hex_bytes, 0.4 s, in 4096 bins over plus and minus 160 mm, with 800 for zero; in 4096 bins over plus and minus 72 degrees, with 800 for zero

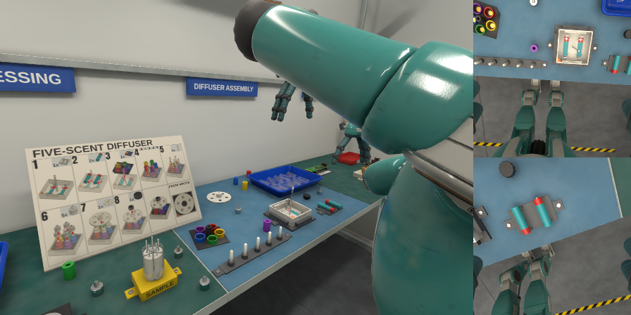R 436 236 832, -3 100 -4, 94 4 34, 126, tips 0 -75 146, 12 74 147, -12 74 147. L 171 65 684, 0 100 0, 77 0 63, 126, tips 0 75 145, 12 -74 147, -12 -74 147. Base. Camera 436, 1 28 96, 100 -5 0

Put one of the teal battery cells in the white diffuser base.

7BC74482A7C881C672000800800800800800800800800800800800800800800800000800800800800800800800800800800800800
